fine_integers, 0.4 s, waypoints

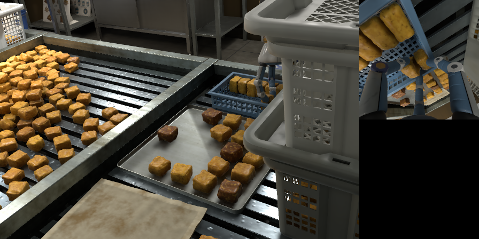R 446 49 58, 33 18 -93, 79 49 37, 42, tips 0 -30 146, 22 13 145, -27 16 146. Base. Camera 1372 419 590, -68 -52 -51, -56 82 -10
44648,4911,5785,14173,25331,4755,4215,0,-3047,14626,2209,1322,14462,-2654,1604,14620,0,0,0

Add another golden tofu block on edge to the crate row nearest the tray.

44662,4913,5819,14056,25183,4852,4185,0,-3050,14626,2303,1331,14462,-2639,1594,14623,-5,2,1
